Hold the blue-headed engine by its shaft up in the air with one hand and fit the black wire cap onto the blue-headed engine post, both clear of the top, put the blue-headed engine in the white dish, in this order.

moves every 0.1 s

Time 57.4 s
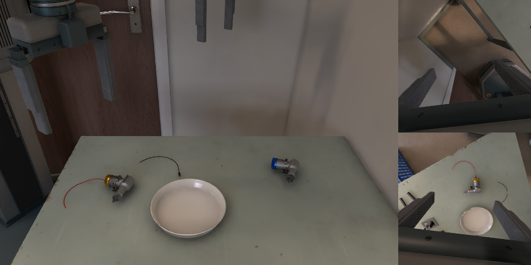C535 R448570374500600500557500582128e371515339 L513566477500600500443500418128e479510554

R498499500 L498499500
R499499500500502500500 L499499498
R500500501500506500492 L500499496500501499494
R502500501500513500500 L501499492500504499500
R504501503500520500491 L503500488500506498494
R506501504500528500500 L505501482499508497500
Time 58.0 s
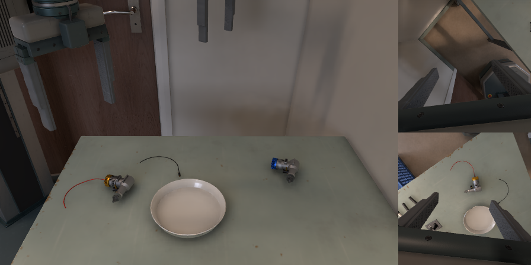C535 R449570375500600500567500574111e372515339 L513566475501600500440500420116e479510552

R507502505500535500491 L508502477499510496491
R508502505500540499500 L510503471499513495500
R509503505500542499491 L512503466499515494491
R509503505500542499500 L513505463499517493500
R509504506500542500492e511495510 L514506461498517493491e506500468
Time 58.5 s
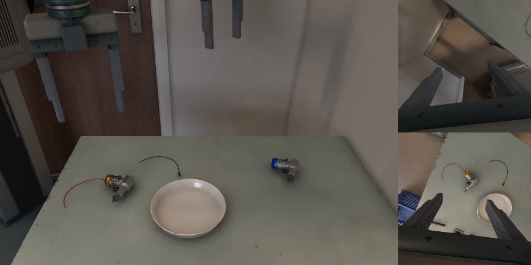C535 R453572377500600500596500528093e375514342 L518568463507600498426504432098e482510543

R509504506500543500500 L514507460498518493500
R509505506500543500491 L514508461499517493492
R509507506500543500500 L513509461500517493500
R510508506500542499491 L514510461500517492491
R510509505500542499500 L513512462500517492500
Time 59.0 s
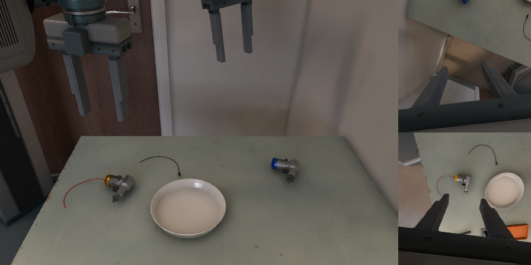C535 R457575380499600500594501467067e379512346 L525572447515599495413511453072e484511530

R509509506500542499491 L513514463500517492492
R509509506500543500500 L513515463500516493500
R509510506500543500492 L513516463500516493492e501508467
R509511505500543500500 L513517464501516492500
R509512506500542500491e511501510 L513518465501516492493
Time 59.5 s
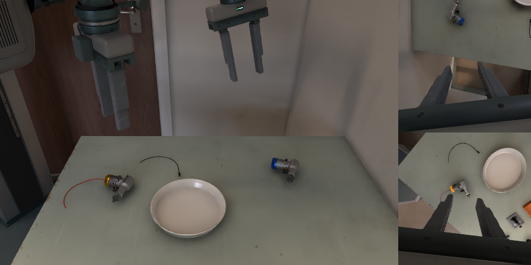C535 R462579382499600500558501419050e383513349 L531579431523597491405520475056e485515517

R509513506499542500500 L512518465501515492500
R509514506499543499491 L512519465502515493494
R510515507500543499500 L512520466502515492500
R510516506500543499494 L512521466502514492500
R509516505500542500500 L511522467502514492500
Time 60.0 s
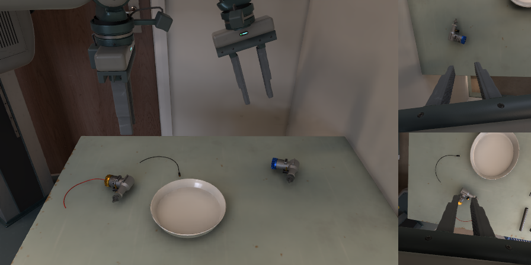C535 R466585384500600500500500400026e387513353 L537588417530594488405530496043e484520504

R509517506500542500500 L511522467502514493497
R509517506500542500500 L511523469502514493500
R509519506500543499500 L511523469502513492500
R509520506499543499500 L510524469503513492500
R510521506499543499497e513506513 L510524470503512492500
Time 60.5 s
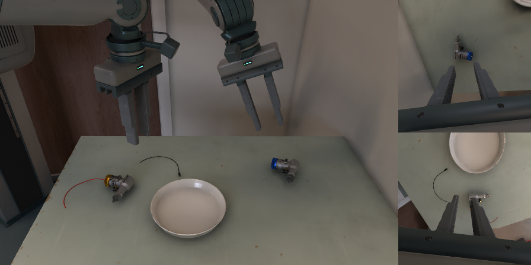C535 R470593387500600500443500418026e391516356 L542598404537592485409539516040e483528492

R510522506500543500500 L509523472503511493500
R510522506500542500500 L509521474502511494500
R509521506500540500500 L507518478502509494500
R507519505500536500500 L506515482501508495500e491513475
R506515505500529499500 L504510487501506496500e492510480
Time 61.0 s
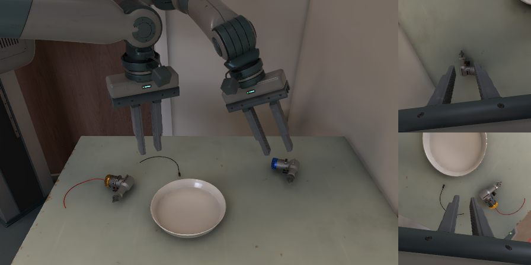C535 R475603389499600500407499464023e396518361 L546607393542589483416545531040e479535481

R504510503500521499500 L502506491
R502506502500513499500 L500503495500502498500
R500502502500507500500 L499501498500501499500
R499500501
hold
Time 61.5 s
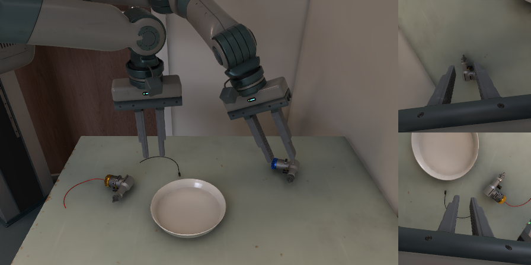C535 R476606390500600500401500484023e397520362 L547609391543588482418547534040e478536478

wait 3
L498498500
R498498500 L497497501
hold
hold
R498499501
hold
hold
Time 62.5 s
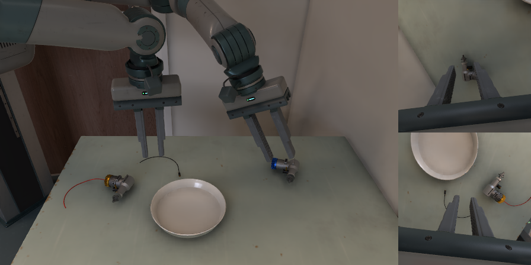C535 R476605390500600500401500484023e397520362 L547609391543588482418547534040e478536478

L500502500500500500497
L502506499500500500493
L506514497
L510521495500500499494
L513525494
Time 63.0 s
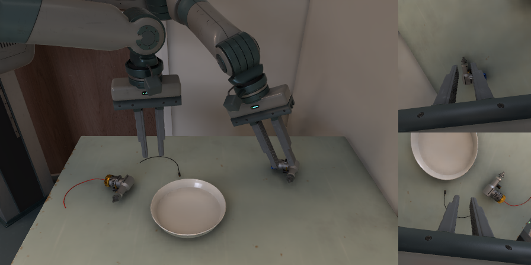C535 R476605390500600500401500484023e397520362 L550614389543588482418547534027e477539475

L513526495501500499497
L510522495
L507517497
L504511499
L502506501
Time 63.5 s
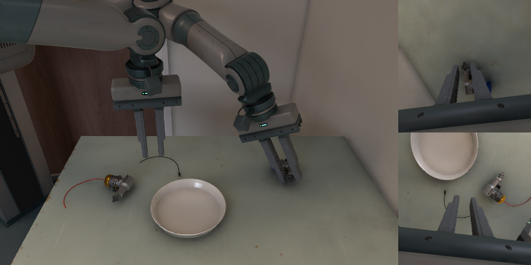C535 R476606390500600500401500484023e397519362 L554622387543588482419547535024e471549465

L499502501
hold
hold
L497498501499500500476
hold
hold
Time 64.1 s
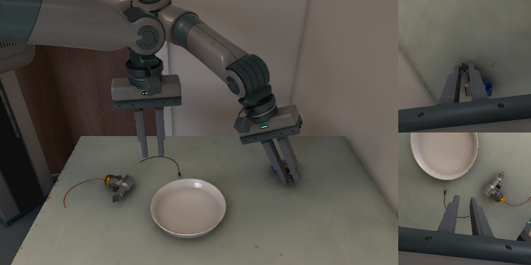C535 R476605390500600500401500484023e397520362 L555623387543588482419547534017e470550464

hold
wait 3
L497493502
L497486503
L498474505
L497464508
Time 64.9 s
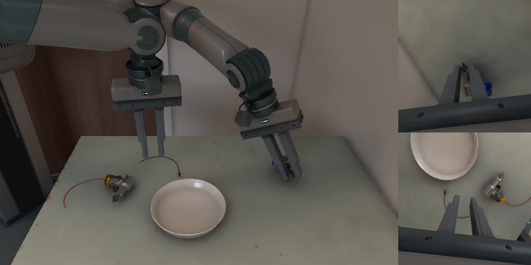C535 R476606390500600500401500484023e397520362 L555618388543588482419547534017e472547466

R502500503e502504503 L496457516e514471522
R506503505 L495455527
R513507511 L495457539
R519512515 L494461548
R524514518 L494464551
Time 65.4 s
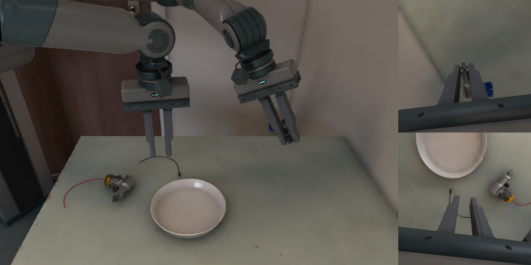C535 R481608394499600501401499484023e401522366 L553601400544588481419548534017e481533485

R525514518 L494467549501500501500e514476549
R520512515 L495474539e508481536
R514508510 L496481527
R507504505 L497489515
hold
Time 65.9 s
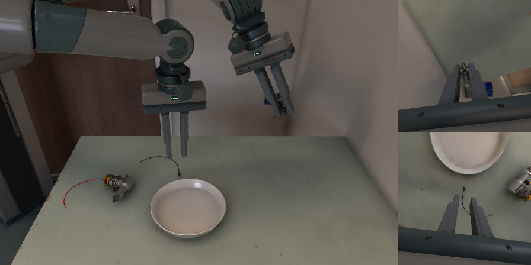C535 R488613399499600500401499484023e407528376 L552593413543588482419547534017e485525502

hold
L498498501
hold
hold
R498503500
R499509500
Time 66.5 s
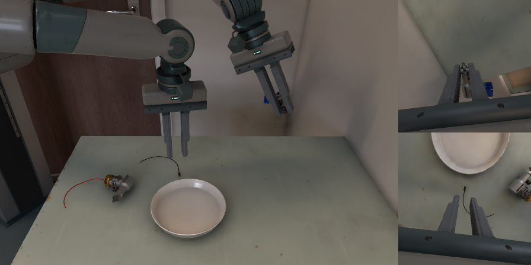C535 R488613399500600500401500484023e407528376 L552593414543588482418547534017e485525502

R499519499
R500526499499500499497
R500529499
R500526499
R499518500
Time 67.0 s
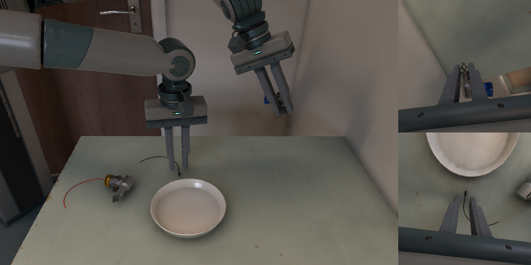C535 R489623399500600500401500484020e408534377 L552593414543588482419547534017e485525502

R499510500
hold
R498501500500500500497
hold
R498500500500500500483
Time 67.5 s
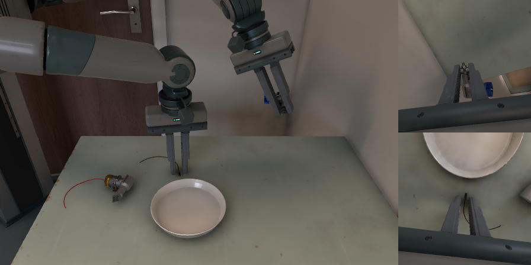C535 R489626399500600500401500484017e409536377 L552593414543588482419547534017e485525502

hold
hold
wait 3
R498497500
R498493500
R498484500
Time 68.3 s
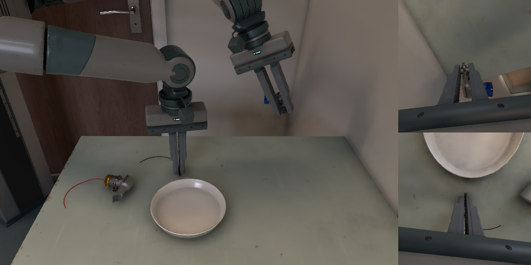C535 R489625399500600499401500484004e409536377 L552593414543588482418547534017e485525502

R498474500
R498465500
R498461500
R498465500
R499472500
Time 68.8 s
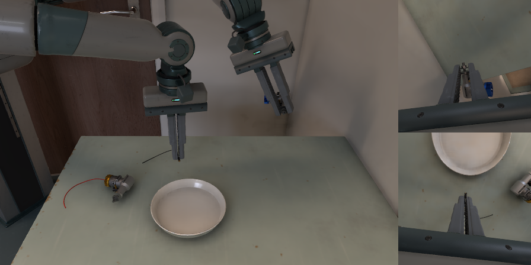C535 R489613399500600499401500484004e407528376 L552593414543588482419547534017e485525502

R498482500
hold
R498496500
hold
hold
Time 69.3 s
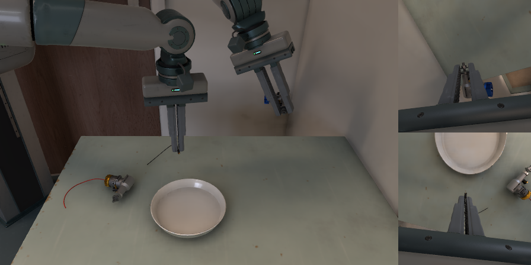C535 R489608399500600500401500484004e407526377 L552593414543588482419547534017e485525502

R498497501501499498500 L494496499498501500500
R498494502501497495500 L488494496496503502500
R497490505502495491500 L478490492492506504500
R496485509503492487500 L468487488487509506500
R495481512505489483500 L458485484483512508500
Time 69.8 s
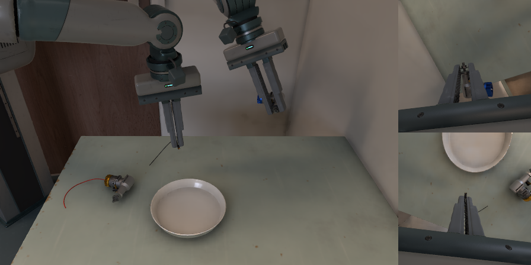C535 R488605400511599502403511477004e403523371 L545590411538588470419547535017e486525508

R495478515506486480500 L452483482480514510500
R495477516507484478500 L447482480479516511500e505517535
R494478517507484478500 L445482480478517512500e504520533
R494480518507484477500e468499464 L444483480477517512500e503523532
R494481518507484477500 L444484481477516512500
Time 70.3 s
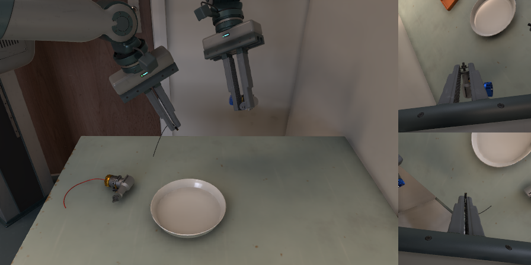C535 R487597407539591516419542460004e390518354 L524584402515578439420546539017e487530524

R493483518507484477500 L445485482477516511500
R493484517507484477500 L445486483478516511500
R495485514507484477500 L447488485479515510500
R498486511507484478500 L450490487480514510500
R501488508506485479500 L456492491482512509500e498535509
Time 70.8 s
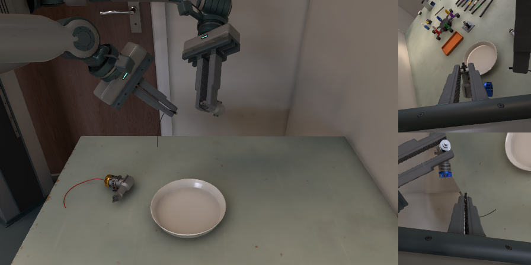C535 R486591413559572535447568450004e378523342 L503580396490557418422546542017e487544533

R503490505505487482500 L462493493485510507500
R503492502504491486500 L472494496489508505500
R502494500503494490500 L480496498493505503500
R500496500 L489497499496503502500
R499497500501498497500
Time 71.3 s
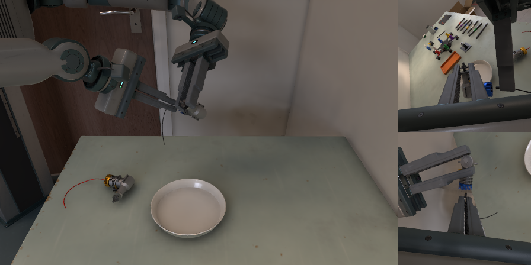C535 R487589414566560545465578448004e373532336 L494578394479545413423547543017e487553536

R499498500
hold
hold
hold
R500500500498502499500
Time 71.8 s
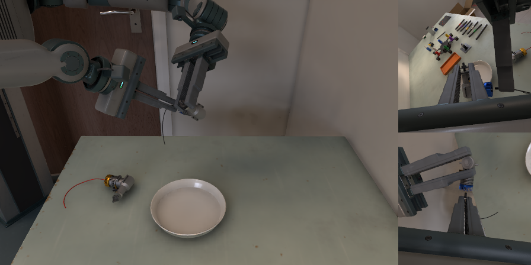C535 R487589414566560546465578448004e373532336 L493578394479544413423547543017e486553536

R501500501498503497500
R501499501498503497500e503500502
R501499500498502497500
hold
hold
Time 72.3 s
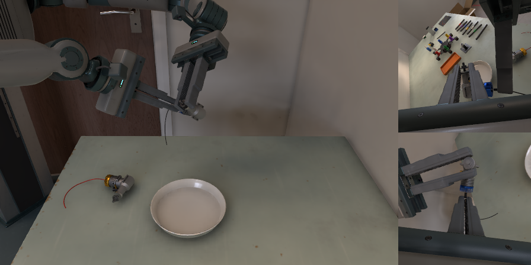C535 R488589414569559542467578447004e373532336 L493578394479544413423547543017e486553536

hold
R499499500
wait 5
R499499499
R500499498
R502499497499501499500
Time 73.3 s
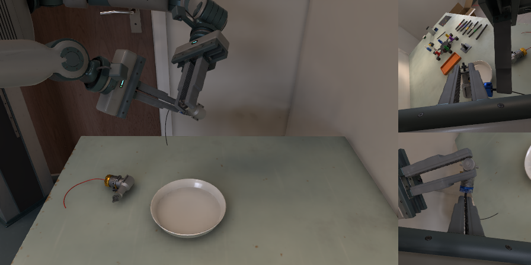C535 R489589413569558542467578447004e373532337 L493578394479544413423547543017e486553536

R503499497498503498500
R505500497498504497500
R506500497498505496500e504512502
R507499496498505495500e504513502
R506498496497505495500
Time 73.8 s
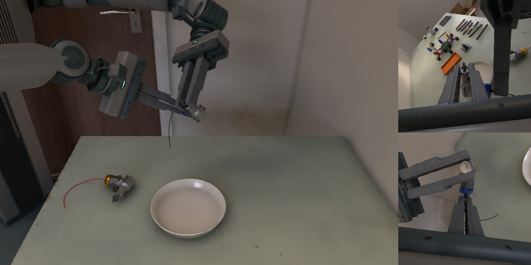C535 R491589412574557537467578446004e374536337 L494578394479544413423548543018e486553535

R505497495498504496500
R505496495 L497501501
R504496495499502498500
R503496496
hold
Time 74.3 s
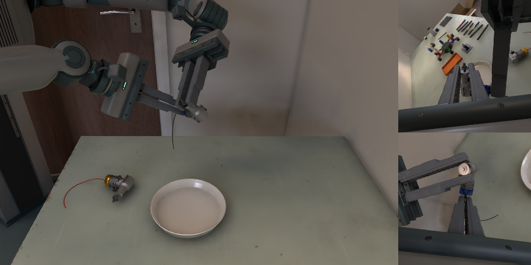C535 R492590411576556534467577446004e375538337 L494577394479544412423548542018e486553535

hold
R499496499
R498496501
R496497502500500499500
R496497503
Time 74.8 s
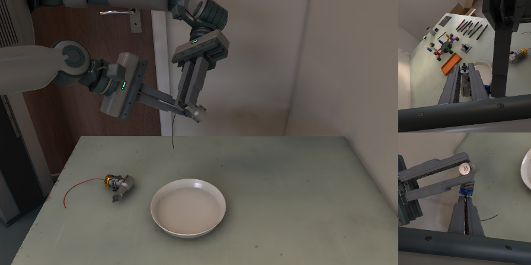C535 R492590412576556533467577446004e375539337 L493578394479544413423547543018e486553535

R496497503
hold
hold
hold
R499498500501502500500
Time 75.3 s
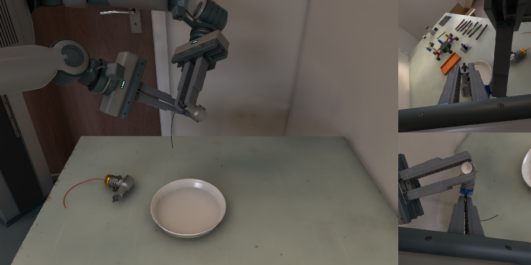C535 R492590412576555534467578446004e374539337 L493578394479544413423547543018e486553536

R499497499502503500500
R500497498503504500500
R501497497
R502498496501503499500
R502498495
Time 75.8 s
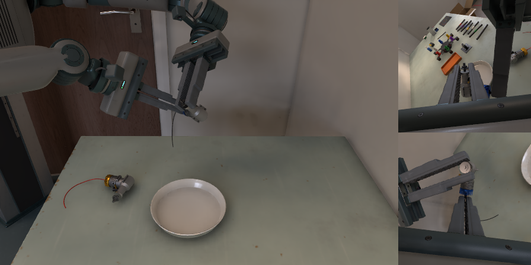C535 R492589412577555532465579450004e374541337 L494578394479544413423548542017e486553535

R502498496499502499500
hold
hold
hold
R501497496499501498500
R502497495498501498500e501498500
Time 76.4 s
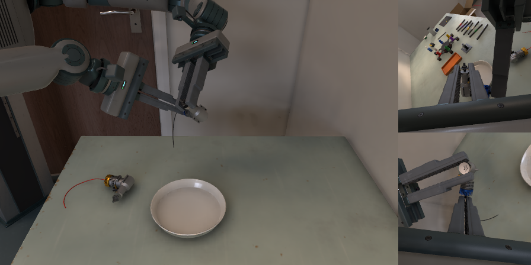C535 R493590412577555532464579450004e375542337 L494578394479544413423548542017e486553535

R502497494498501497500
R503496494497501498500
R502496495498501498500
hold
hold
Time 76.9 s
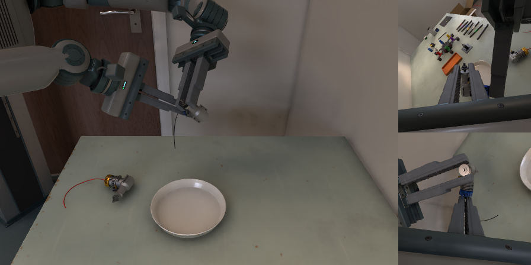C535 R493590411578555530465578448004e375541337 L494578394479544412423548542017e487553535

hold
R500497497
R499497498
R498498500500500499500
R496498501500499500500
R496498502
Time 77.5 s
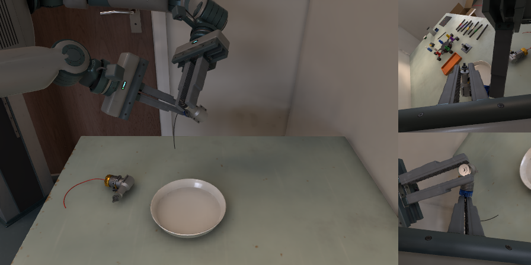C535 R493590411578555531466578448004e375542337 L494578394479544413423547543017e487553535

R496498502
hold
hold
hold
R498498500501500500519
